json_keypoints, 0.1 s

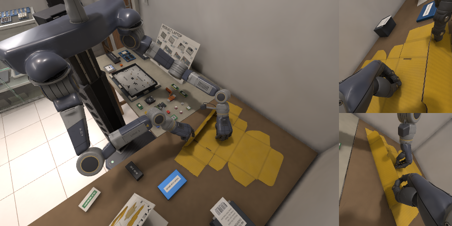R 486 13 64, 10 0 -100, 82 56 8, 0, tips 33 78 94, 19 99 124, 5 40 64, -10 37 59, -22 37 55. L 643 134 16, 2 -1 -100, -57 82 -2, 0, tips 13 -46 122, 22 -46 124, 5 -49 124, -12 -51 122, -28 -53 109. Base. Camera 648 -389 805, -32 53 -78, 87 50 -2
{"right": {"points": [474.8, 13.3, 183.7, 478.2, 7.4, 63.5, 494.7, 18.6, 65.0], "thumb": [32.5, 78.2, 94.0], "index": [18.9, 98.6, 124.1], "middle": [5.3, 40.4, 64.1], "ring": [-10.1, 37.1, 59.0], "little": [-21.6, 37.4, 54.7]}, "left": {"points": [640.2, 135.0, 135.8, 637.1, 141.9, 15.6, 648.4, 125.4, 16.0], "thumb": [13.1, -45.9, 122.1], "index": [22.2, -46.0, 123.7], "middle": [4.6, -49.0, 124.0], "ring": [-12.3, -50.9, 121.7], "little": [-27.8, -52.8, 108.7]}, "base": [0.0, 0.0, 0.000]}

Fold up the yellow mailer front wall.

{"right": {"points": [445.4, 15.1, 195.3, 447.5, 8.2, 75.1, 464.1, 19.3, 76.4], "thumb": [32.9, 77.4, 94.0], "index": [17.9, 96.6, 124.1], "middle": [5.3, 40.4, 64.0], "ring": [-10.2, 37.3, 58.7], "little": [-21.3, 37.4, 54.7]}, "left": {"points": [637.0, 134.4, 116.4, 631.3, 142.2, -3.6, 642.6, 125.7, -3.6], "thumb": [18.7, -70.6, 109.5], "index": [19.8, -34.4, 117.6], "middle": [4.4, -41.8, 120.6], "ring": [-12.2, -51.4, 121.7]}, "base": [0.1, 0.1, 0.000]}
